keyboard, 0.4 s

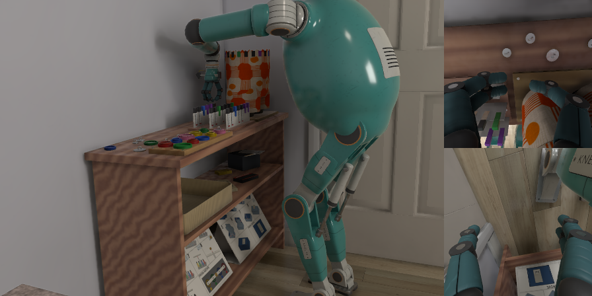R 456 730 1904, 0 100 -1, -58 -1 -82, 126, tips 0 -75 146, 12 74 147, -12 74 147. L -45 190 1947, 0 100 0, 52 0 86, 33, tips 0 26 130, 12 -24 131, -12 -24 131. Base. Camera 995, -1 20 98, 100 3 0

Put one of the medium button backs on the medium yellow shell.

L> d11 f34 w60 e15
